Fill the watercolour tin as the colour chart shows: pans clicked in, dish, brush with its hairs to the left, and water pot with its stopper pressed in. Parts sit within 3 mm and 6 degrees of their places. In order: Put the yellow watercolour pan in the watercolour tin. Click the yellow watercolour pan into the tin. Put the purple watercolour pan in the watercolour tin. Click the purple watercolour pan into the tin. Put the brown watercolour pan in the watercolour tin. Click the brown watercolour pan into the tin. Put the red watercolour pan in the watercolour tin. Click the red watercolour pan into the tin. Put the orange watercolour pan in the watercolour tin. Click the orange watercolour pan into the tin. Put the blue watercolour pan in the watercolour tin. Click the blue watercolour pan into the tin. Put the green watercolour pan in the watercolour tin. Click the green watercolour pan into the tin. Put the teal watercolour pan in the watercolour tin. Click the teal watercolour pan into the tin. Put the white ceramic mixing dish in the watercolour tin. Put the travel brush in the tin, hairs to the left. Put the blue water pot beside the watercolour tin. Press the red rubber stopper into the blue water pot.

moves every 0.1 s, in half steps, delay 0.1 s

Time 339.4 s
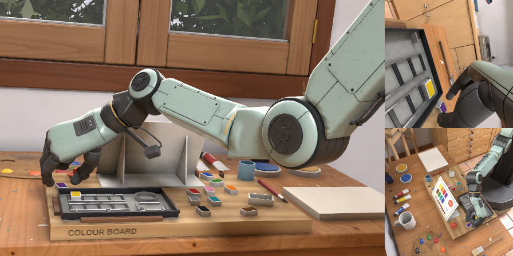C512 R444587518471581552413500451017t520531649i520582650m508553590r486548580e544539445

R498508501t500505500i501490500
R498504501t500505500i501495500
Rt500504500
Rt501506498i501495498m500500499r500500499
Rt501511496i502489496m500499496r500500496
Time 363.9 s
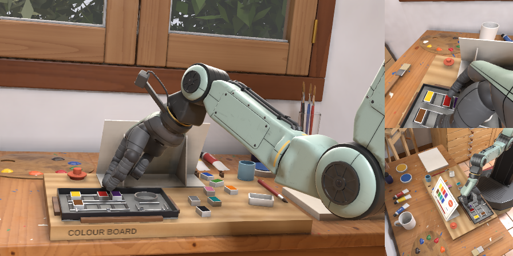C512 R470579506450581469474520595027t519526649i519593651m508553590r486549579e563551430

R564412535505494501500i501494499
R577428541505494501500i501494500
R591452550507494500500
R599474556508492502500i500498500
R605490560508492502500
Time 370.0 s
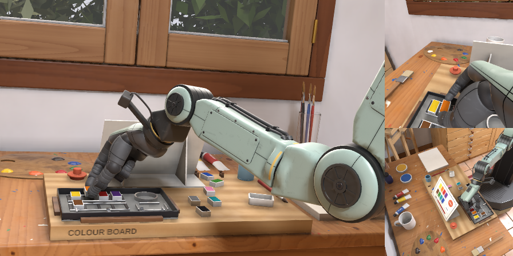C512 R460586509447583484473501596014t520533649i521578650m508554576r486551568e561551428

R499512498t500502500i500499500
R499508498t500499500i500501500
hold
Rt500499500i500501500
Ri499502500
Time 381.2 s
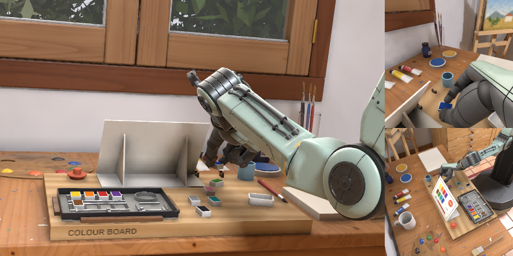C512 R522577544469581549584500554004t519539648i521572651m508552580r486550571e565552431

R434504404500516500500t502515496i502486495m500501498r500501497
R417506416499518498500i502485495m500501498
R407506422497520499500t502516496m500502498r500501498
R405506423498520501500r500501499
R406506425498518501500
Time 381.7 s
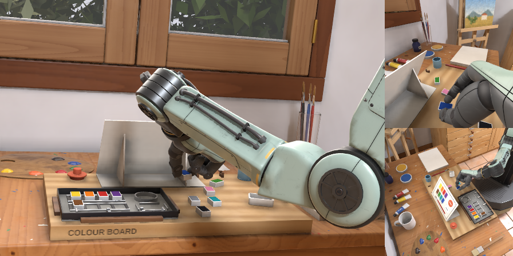C512 R499578518478581555593500537004t519539649i521571650m508554576r486552567e555551424

R411508429497514499500
R417510435497510499500
R430516446
R443522457
R460526470498500501500
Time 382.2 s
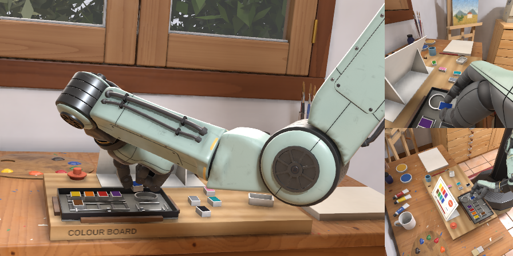C512 R480581503483581556596500529004t519539649i521571650m508554576r486552567e541545423

R473522481
R485514490t503513496i502488497
Rt503509497i501493498
Rt503507498i501494498
Rm500500501r500500501
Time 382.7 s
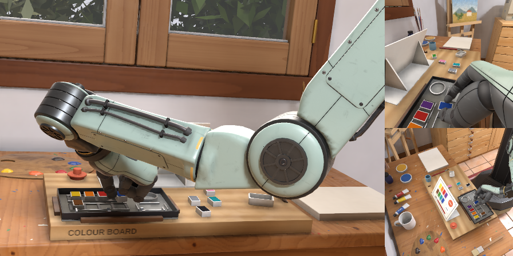C512 R475584499483581556596500529005t520539648i521572650m508554576r486552567e536543423

Rt501507498
hold
R500504500
hold
hold
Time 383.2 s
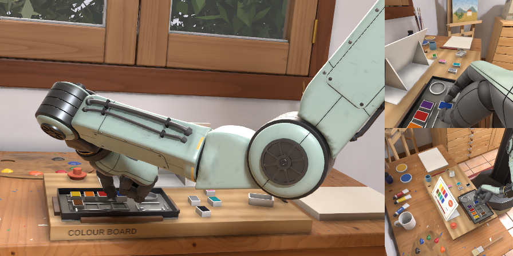C512 R475584499483581555596500529005t520539648i521572650m508554576r486552568e537543423

hold
R500508500500502500500
R500514500498506501500
R499516498
R499516498t501505499i501495499
R499514498t500502500i500498500
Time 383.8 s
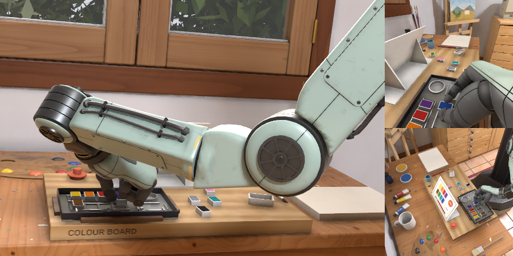C512 R475587499484582555596501527005t520539648i521572650m508554576r486552568e536543423

R500510500t500499500i500501500
hold
R500504500t500499500
R500502500t500499500i500501500
R500500500
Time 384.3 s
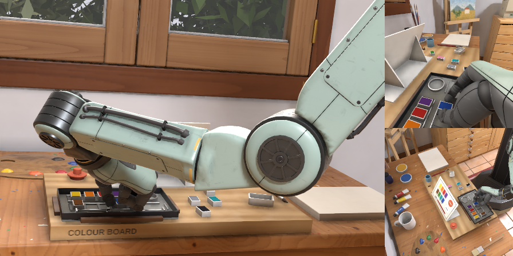C512 R475588499484582555596501527008t520537649i521574650m508554577r486552568e536543423

R499492498t500496500i499505500
R499484498t500499500i499501500
R494482497499500505500t500496500i499504500m500499503r500499503
R486482496496500514500t499495500i499505500m500500505r500499506
R481484495492500523500m500499508r500499506
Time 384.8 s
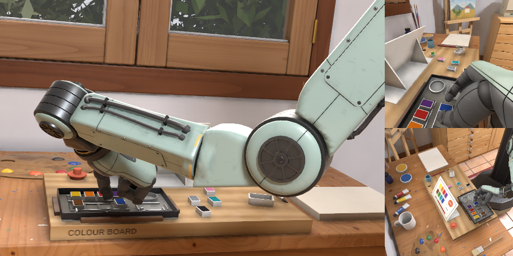C512 R474584499480582554596506527014t520533649i520579650m508553579r486551571e536543423

R478488494491500528500m500500505r500499506
R484496496495500519500m499501504r500498505
R492502498500500507500m500500503r500498505
R495504499m500500503
hold
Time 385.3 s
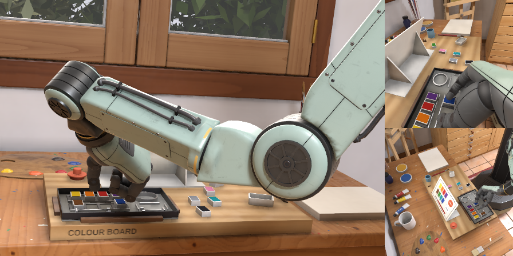C512 R470582498468580551594521526019t519530649i520582650m508553586r486548579e538544423

Rm500500502
Rm500500502
R502502499
R502506499m500500502
R500512500
R499516498
R499518498
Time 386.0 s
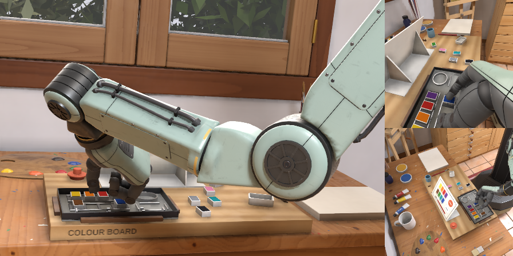C512 R470583498468580551594521526019t519530649i520582650m508553590r486548580e538544423

R499522498
R497524499
Ri499503500
R496522500i498504501
Ri498505501
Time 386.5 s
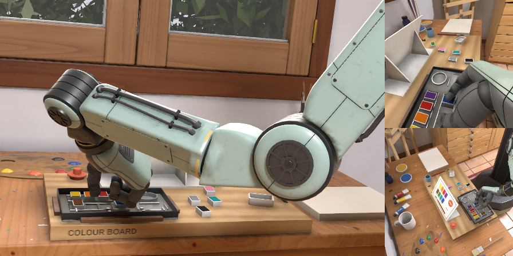C512 R470585498469580552594520526017t519530649i521579649m508553590r486548580e538544423

R495520499
R496518500t500499500i497508501
R504502507t500496500i496512501
R520484519497496499500i496513501
R546478540499490498500i497513501
R570480559501484497500i499501500
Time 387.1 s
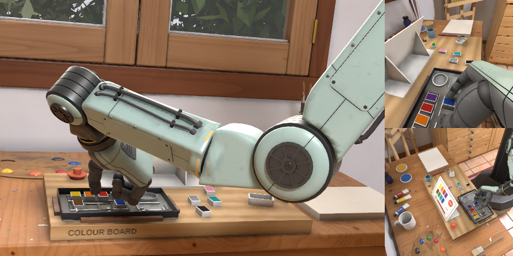C512 R472583499469580551594519527025t519527649i519589650m508553590r486548580e539545424

R584488570503478494500i500495499
R585498571505476493500i501494499
R585502571507474492500
R585502571507472492500
R586502570507472492500
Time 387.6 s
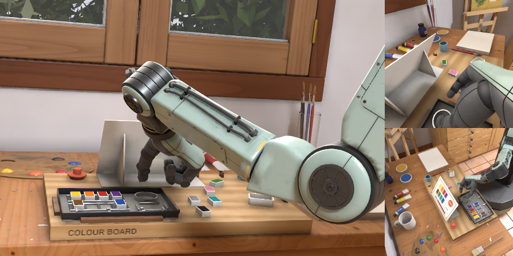C512 R494580518463582545587513547026t519526649i519588650m508553590r486548580e557551424

R586500570508472491500
R585500571508472491500
R581502569508476493500
R570502559507482496500
R560500549507486496500
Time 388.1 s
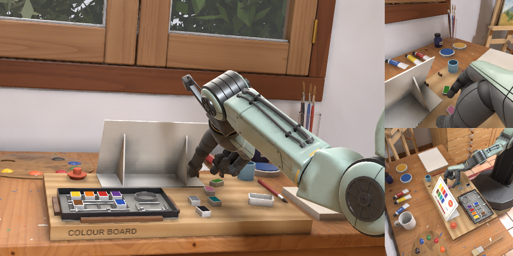C512 R517580538459583538572504569025t519526649i520587650m508553590r486548580e570554423

R547500538507490496500
R535502529503494498500
R518502515502496499500
hold
hold
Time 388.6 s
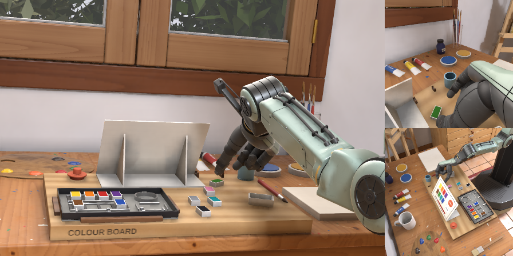C512 R529580547457582537565501576025t519526649i520587650m508553590r486548580e574554425

hold
hold
R490518506
R480534514500502500500
R478536515
